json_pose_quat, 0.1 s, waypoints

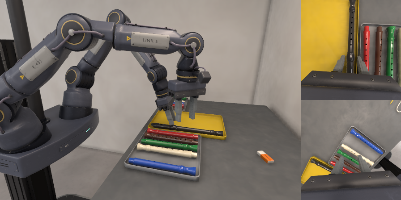R 618 -23 169, 0 0 -100, -77 -64 0, 42. L 545 184 57, 34 -1 -94, -5 -100 0, 36. Camera 661 -582 401, -26 92 -30, 96 28 0
{"right": {"position": [0.618, -0.023, 0.169], "rotation": [0.001, -0.905, 0.425, -0.001], "gripper": 0.042}, "left": {"position": [0.545, 0.184, 0.057], "rotation": [0.002, 0.985, -0.025, 0.172], "gripper": 0.036}}

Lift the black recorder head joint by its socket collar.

{"left": {"position": [0.549, 0.193, 0.037], "rotation": [0.004, 0.985, -0.022, 0.169]}}
